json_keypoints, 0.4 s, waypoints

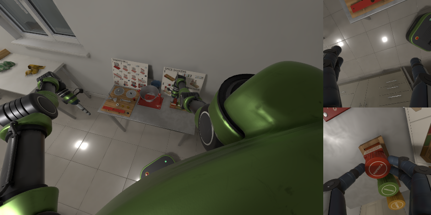R 551 -463 911, 1 -6 -100, 44 -90 6, 41, tips 0 -29 145, 12 28 146, -12 30 146. L 718 244 1141, 4 1 -100, -94 -34 -3, 126, tips 0 75 145, 12 -74 147, -12 -74 147. Base. Camera 94 -35 1802, 43 -26 -86, -52 -86 0
{"right": {"points": [549.4, -456.0, 1031.3, 537.3, -435.9, 909.7, 563.8, -490.6, 913.3], "thumb": [0.0, -29.2, 144.6], "index": [11.5, 27.7, 146.2], "middle": [-11.5, 29.9, 146.5]}, "left": {"points": [713.8, 243.4, 1260.6, 649.3, 219.5, 1138.2, 786.8, 268.6, 1143.3], "thumb": [0.0, 75.2, 145.4], "index": [11.5, -74.1, 146.5], "middle": [-11.5, -74.1, 146.5]}, "base": [0.0, 0.0, 0.000]}

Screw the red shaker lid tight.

{"right": {"points": [553.1, -456.1, 1030.8, 557.9, -440.6, 909.7, 543.3, -483.9, 912.2], "thumb": [0.0, -16.6, 141.8], "index": [11.5, 19.2, 144.9], "middle": [-11.5, 18.1, 143.6]}, "left": {"points": [713.8, 243.1, 1260.7, 649.3, 219.3, 1138.2, 786.8, 268.4, 1143.4]}, "base": [0.1, -0.1, 0.000]}
